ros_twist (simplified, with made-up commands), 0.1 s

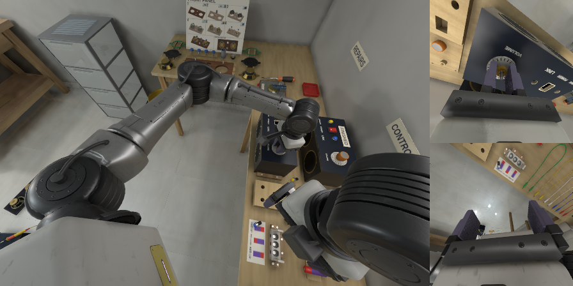R 319 -7 350, 0 0 -100, 0 -100 0, 94. L 556 164 147, 0 0 -100, 42 91 0, 20. Base. Camera 196 57 653, 27 43 -86, 84 -54 0

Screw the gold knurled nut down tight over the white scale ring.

right_twist: {linear: {x: 0.000, y: 0.000, z: 0.000}, angular: {x: 0.00, y: 0.00, z: 0.00}}
right_gripper: {position: 0.094}
left_twist: {linear: {x: 0.000, y: 0.000, z: 0.000}, angular: {x: 0.00, y: 0.00, z: 0.00}}
left_gripper: {position: 0.035}
cmd_vel: {linear: {x: 0.000, y: 0.000}, angular: {z: 0.00}}
